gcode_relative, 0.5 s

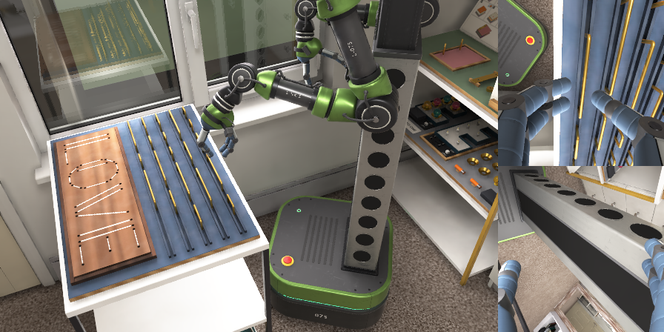R 65 -145 910, -65 27 -71, -76 -20 62, 126, tips 0 -75 146, 12 74 147, -12 74 147. L 329 272 897, 9 6 -99, 81 57 11, 21, tips 0 20 145, 12 -19 147, -12 -19 147. Base. Camera -48 1239 1754, 21 -72 -67, -97 -24 -5

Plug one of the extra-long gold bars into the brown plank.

T2 G91 G1 X4.5 Y3.6 Z-4.5 A0.8 B-1.3 C0.0 S21.6
